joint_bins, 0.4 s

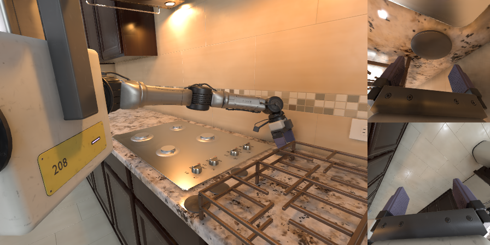R joints 52 99 -36 120 -76 101 -155, 323 -500 1180, 0 0 -100, 0 -100 0, 94. L joints 78 41 -88 38 -72 63 -50, 707 464 961, 31 -27 -91, 65 76 0, 94. Torso joints 378. Base. Camera 324 -352 1289, -7 96 -26, 100 6 -6

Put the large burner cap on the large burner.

128 128 128 128 128 128 128 255 126 127 129 127 129 127 128 255 128 128 128 128
